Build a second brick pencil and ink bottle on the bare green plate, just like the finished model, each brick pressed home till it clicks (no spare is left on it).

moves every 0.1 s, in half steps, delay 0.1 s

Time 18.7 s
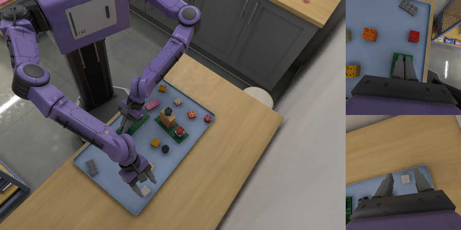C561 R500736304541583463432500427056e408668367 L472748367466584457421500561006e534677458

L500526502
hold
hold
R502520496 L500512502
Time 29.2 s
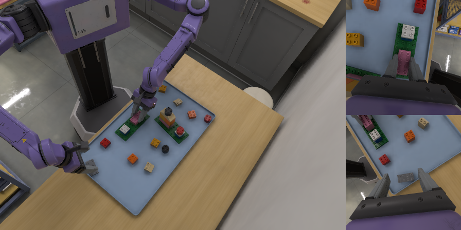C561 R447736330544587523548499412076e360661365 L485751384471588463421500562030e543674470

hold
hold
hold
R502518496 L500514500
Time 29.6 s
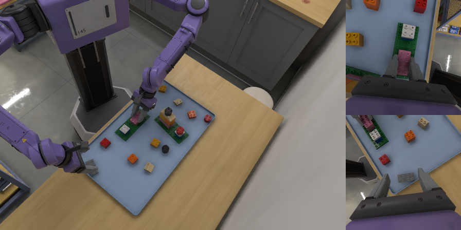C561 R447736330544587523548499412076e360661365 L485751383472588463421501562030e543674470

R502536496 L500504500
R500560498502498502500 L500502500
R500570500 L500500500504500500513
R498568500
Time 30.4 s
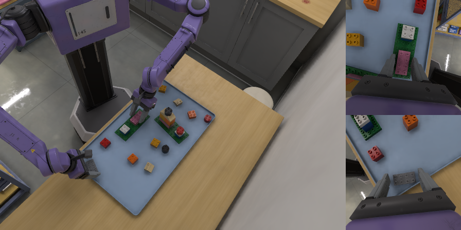C561 R447752330543587524548501412076e364667363 L485749383471589464421500562055e543673470

R500508500498500500460 L522390503500490500500
R500502500498500500460 L548386506500480500500
R500498500500500500460 L574398510498468500500
R500496500500500500490 L595422513498460500500
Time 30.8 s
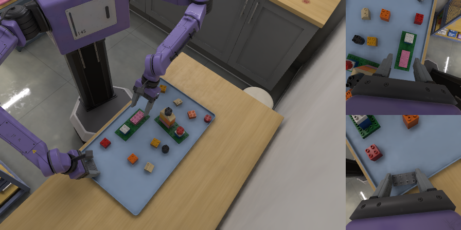C561 R447754330543587524548500413063e365668363 L490731384475589462417500556056e545665475

R502492502500502500490 L605444513496454502500
R506478508500504500490 L609466513498452502500
R513462517500510500500 L611478514498452502500
R528452535500522500500 L611490516498452500500
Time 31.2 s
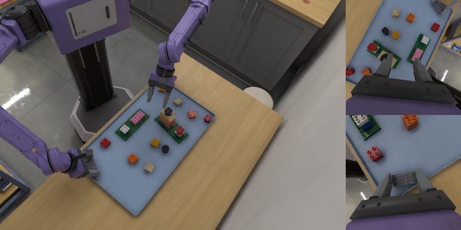C561 R447752330543587523547500412063e364667363 L508721386485588455405500531056e548660486

R541454554500534500500e481458511 L611500518496452500500
R553460569500542500500 L611512518496452500500
R556466573500544500500 L611522518496452500500
R556474573502544500500 L611540516498452500500
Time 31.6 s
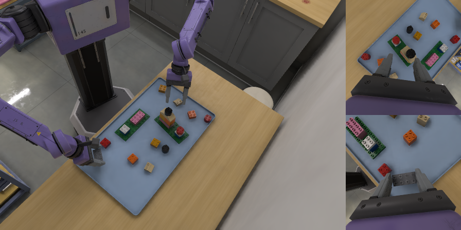C561 R454744339547587514529500404063e361661365 L527721389499587450400500503056e550660495

R556482573502544498500 L607560515498454500500
R556486573500544498500 L587582512498462500500
R556488573500546500500 L566594511498472498500
R554488573500546500500 L538588508500484498500
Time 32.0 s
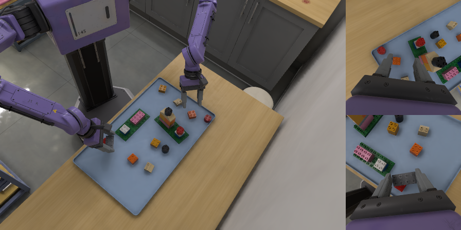C561 R464741351549587501503500400063e365652366 L544732391511586451403499477056e552664498

R552490573502546500500 L518572505
R550494573502546500500 L504542500500498500500
R550498573502546500500
R552500573502548500500
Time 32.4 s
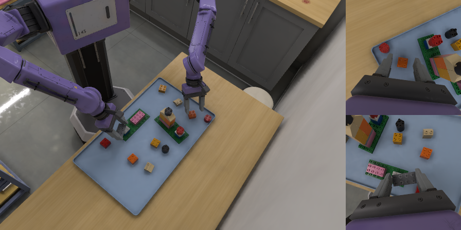C561 R474739364547587488477500403063e383636371 L548743391514586451404500473056e552669497

R552500573500548498500
R551504571500546498500
R547510566500542498500 L500500500
R539516554500536498500
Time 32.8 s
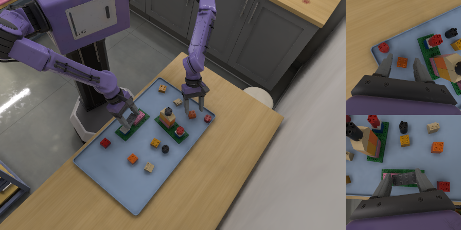C561 R483740376543587476452500412063e398633376 L547744391514586451404500473056e552669497

R530520542500526498500
R517524525500516500500
R507522510 L498500500
R500518502
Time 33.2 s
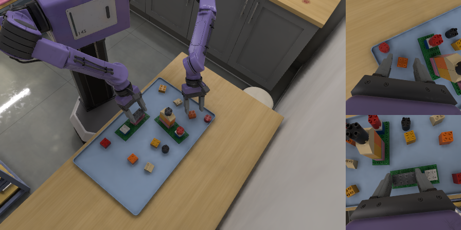C561 R488744383539587470439500421063e409636378 L548744391514586451404500473056e552669497

R500508500e508500502
Le502508506
hold
hold
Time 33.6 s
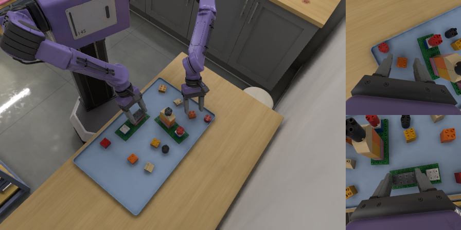C561 R488745383539587470439500421063e412637379 L547744391514586451404500473056e552670497

hold
hold
hold
hold
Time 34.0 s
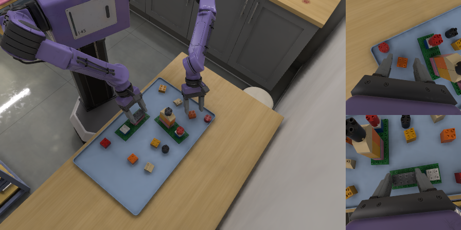C561 R488745383539587470439500421063e412637379 L547744391514586451404500473056e552670497

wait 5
R500502500
R500506500
R500510500
R500512500
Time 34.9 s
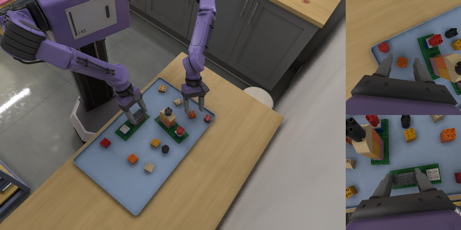C561 R488745383539587470439500421063e412637379 L547744391514586451404500473056e552670497

R498512500
R498514500
R498516500
R498522500502500502500
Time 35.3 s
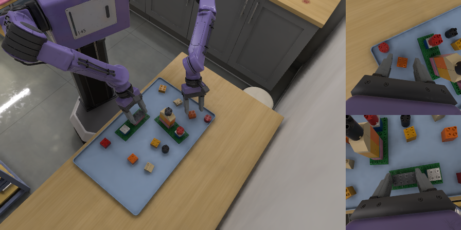C561 R488747383539587469438500421063e412638378 L547744391514586451404500473056e552670497

R498528500
R498532500
hold
hold
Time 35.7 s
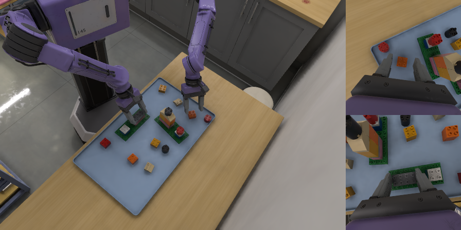C561 R488748383539587469438500421063e413640378 L547743392514586451404500473056e552670497

hold
R498512500
R498502500
R498500500
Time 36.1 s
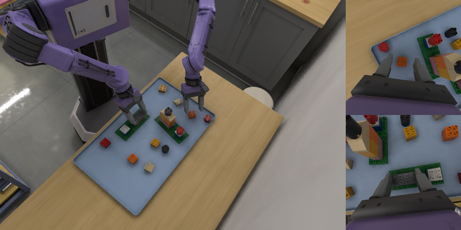C561 R488748383539587469438500421063e413639378 L547744392514586451404500473056e552670497

R498500500502500502512
hold
R500494500
R502478496
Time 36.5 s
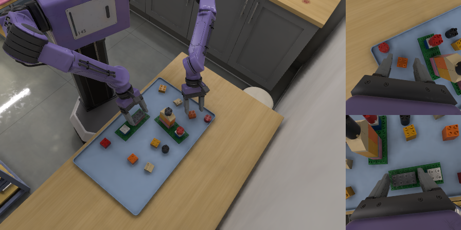C561 R488748383538587470438500421075e413639378 L547744391514586451404500473056e552670497

R511460489500498500481
R530452461500494498500
R551456432498488496500
R567470409496484494500
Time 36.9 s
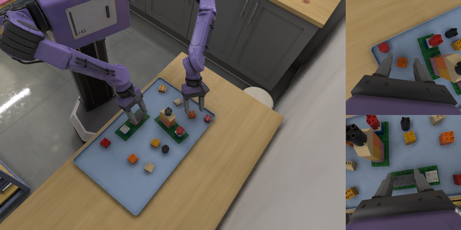C561 R489743381539587470439500421056e410637378 L547744391514586451404500473056e552670497

R573484400496484494500
R571500401496486496500
R567510409498486496500
R549522434498490496500
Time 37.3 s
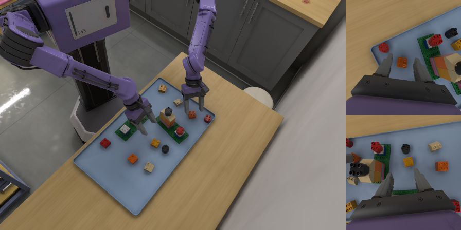C561 R501739364544586473447500415056e410641376 L547744391514586451404500473056e552670497

R532528458498492496500
R513524481
hold
hold
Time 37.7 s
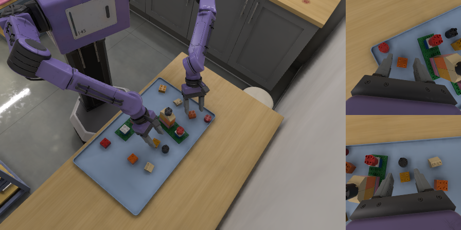C561 R508743355546585475451500413056e413649373 L547744391514586451404500473056e552670497

hold
hold
hold
Re498508496
R502500502e483530481
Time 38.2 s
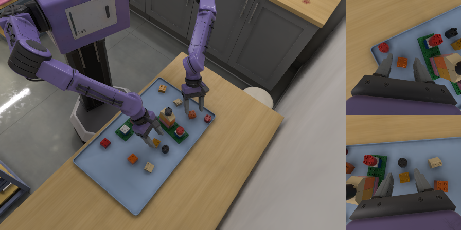C561 R508743355547585474451500413056e413649373 L547744391514586451404500473056e552670497

Re470552468
Re462570462
Re462578464
Re463578470
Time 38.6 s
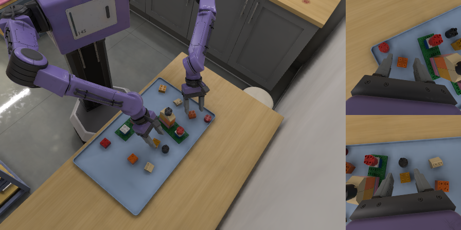C561 R508744356547585474451500413056e409656369 L547744391514586451404500473056e552670497

Re467580476
R498500498e471576483
Re483554489
hold
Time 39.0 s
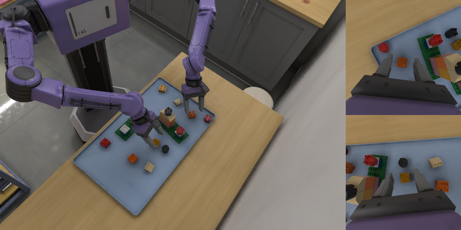C561 R508743355546585474451500413056e403670365 L547744391514586451404500473056e552670497

hold
hold
hold
R502514502
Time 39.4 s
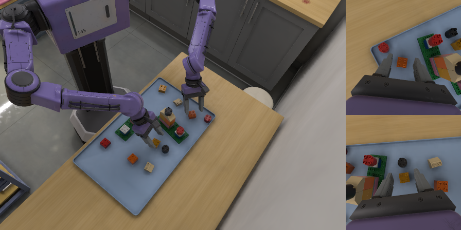C561 R508744355547585474451500413056e402673364 L547744391514586451404500473056e552670497

R502526502500502500500
R500538502
R500538500
R498534500
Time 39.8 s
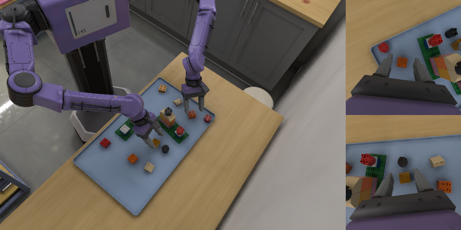C561 R508747355546585474451500413056e403675364 L547744391514586451404500473056e552670497

R500526500
R500514500
R500508500500500500460
R500502500500500500460
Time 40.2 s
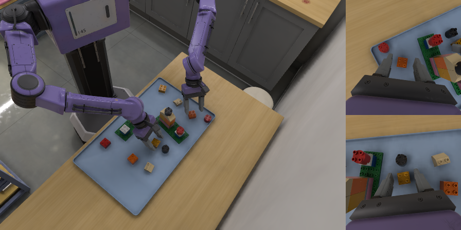C561 R508752355546585474450500413056e404677365 L547744391514586451404500473056e552670497

R500498500500500500465
hold
R500492502
R496476506
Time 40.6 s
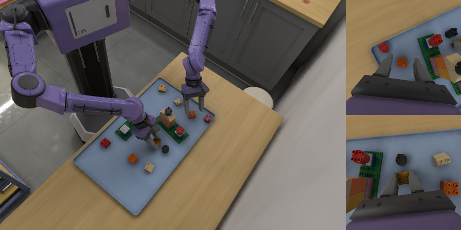C561 R508752355546585474450500413030e404677365 L547744391514586451404500473056e552670497

R491456516500502500500
R476440539500506500500
R461434566500510500500
R445442589500512500500
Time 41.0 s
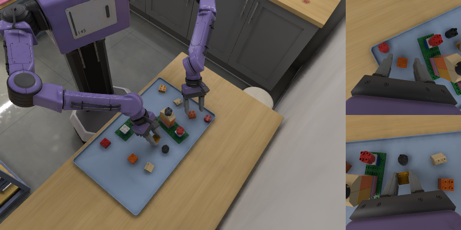C561 R507746358546585473449500414030e402674364 L547744391514586451404500473056e552670497

R439456601500514500500
R437474605500514502500
R439488601500514502500
R450506584500512502500
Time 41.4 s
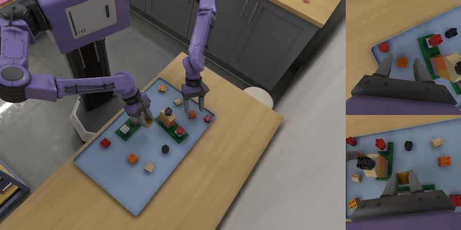C561 R497738374544584470443500418030e397666363 L547744391514586451404500473056e552670497

R463518562500510500500
R478526537
R489526517
R496520504
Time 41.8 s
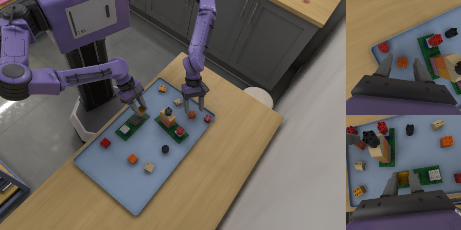C561 R490739386542584467438500421030e399665364 L547744391514586451404500473056e552670497

R500510500
hold
hold
hold
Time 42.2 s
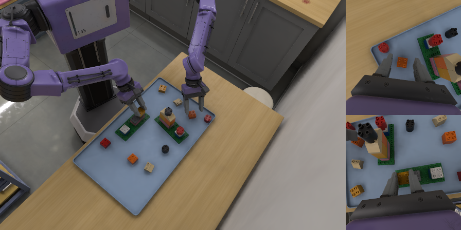C561 R490742387542584467438500422030e399666364 L547744391514586451404500473056e552670497

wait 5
R500502500
R500506500
R500508500
R500510500
R498514500500500502500
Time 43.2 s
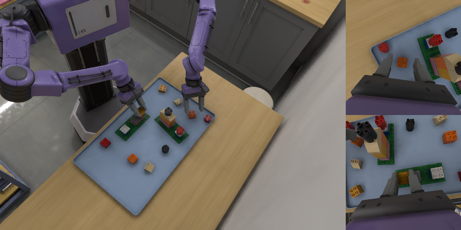C561 R490743387542584467438500422030e400667364 L547744391514586451404500473056e552670497

R498518500
R500522500502500502500
R500526500
R500524500
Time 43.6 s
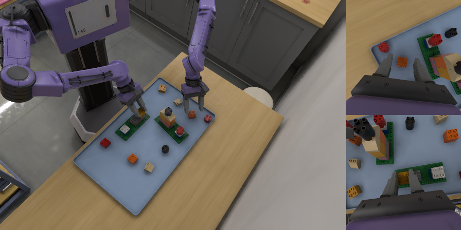C561 R490744387542584467438500422030e400668364 L547743392514586451404500473056e552670497

hold
hold
R500512500 L504516498500500500500
R500504500 L504528498
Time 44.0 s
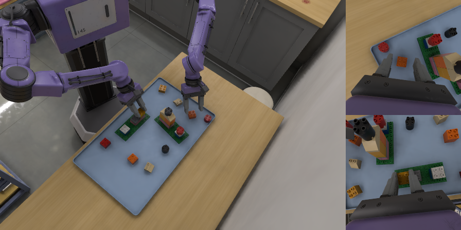C561 R490744387542584467438500422030e400668364 L547743392514586451404500473056e552670497

R500502500 L502538498
R500500500502500502513 L500538498
L500532500
R500494500 L500524500
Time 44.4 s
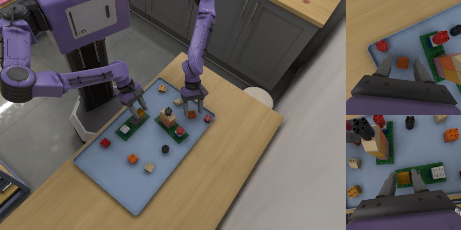C561 R490744386541585467438500422043e400668364 L547750391514586451404500473056e552672496

R500474500 L500516500
R500456498500498500513 L498508500498500500460
R499450484500486500500 L500502500500500500460
R498456468500472500500 L500498502500500500460
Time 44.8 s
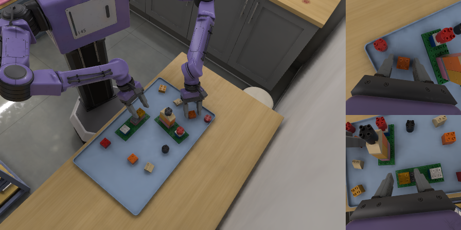C561 R490739386542585468439500420056e398665364 L547752391514586451404500473030e552673495

R498470456500460500500 L500496500500500500490
R498482450500456500500 L498492500500500500490
R498490450500454500500 L498472500500500500490
R498494450500454500500 L498448500
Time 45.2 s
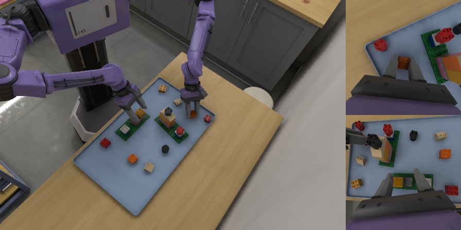C561 R490735379547585478458500409056e390664362 L547751391514586451404500473030e552673495

R498496452500454500500 L492414498500504500500
R496498452500454500500 L480392495500508500500
R496500452500454500500 L454382490500518500500
R496500450500454500500 L431390487500528500500
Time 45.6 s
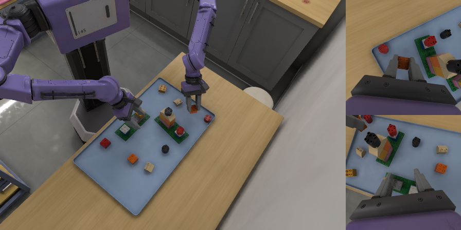C561 R489734371551585491484500401056e382664362 L546737391513586450403500475030e552668498

R496502450500454500500 L407410481500538500500
R496502450500456500500 L395430479500544500500
R494504452500454500500 L389452476500548500500
R494506452500454500500 L385466476500548500500
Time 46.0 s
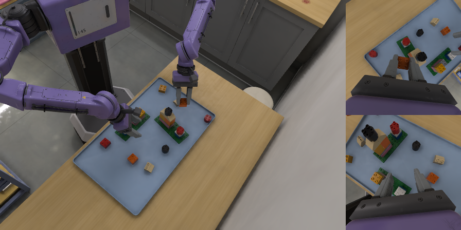C561 R488734362552586505511500401056e379666361 L530722388502586449400500497030e551661497

R494506452500454500500 L387482476500548500500
R494508452500454500500 L385490476500548502500
R494508452500454498500 L387504478500548502500
R495512450500454498500 L387514480500548502500
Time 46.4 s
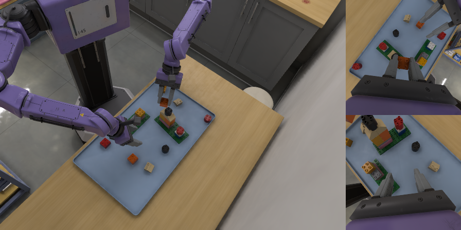C561 R487736354548586519537501407056e381670361 L510718384487586451403500526030e549659489

R495512450498454498500 L387530480500546500500e483522439
R493516450498454500500 L389546480500546500500
R492520454498456500500 L401570483500542500500
R494522458500460500500 L419584486500534502500
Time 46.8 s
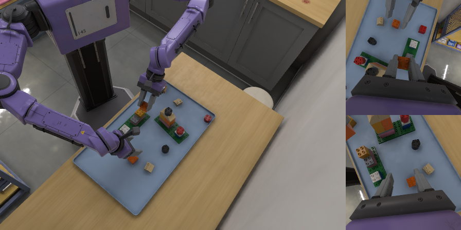C561 R486738344540585533563500422056e390674362 L489725381473586457416500554030e545663476

R496528468500468500500 L448588491500522502500
R497530478500478500500 L474576497
R499524490 L494558502
L500540502
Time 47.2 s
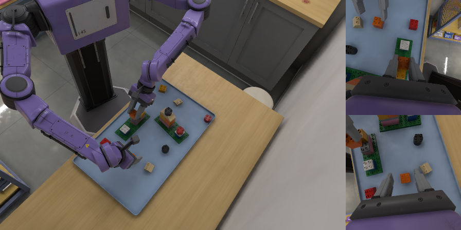C561 R485743339535585539574500433056e397677363 L482738379468586460422500562030e543669470

hold
hold
L500502500
hold
R500500500
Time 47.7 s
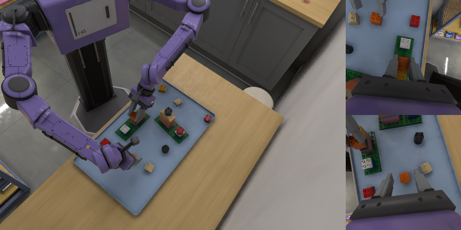C561 R485744339535585539574500433056e398678363 L482742380468586460421500562030e543671470

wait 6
L500502502
L502502504
L502506504
L502506502
L500508502
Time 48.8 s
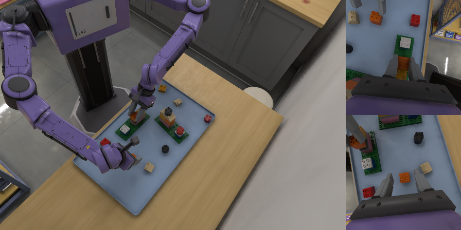C561 R485744339535585539574500433056e398678363 L482742380468586460421500562030e543672470

L500508500
L500514500
L500518500500500498500
L500522500
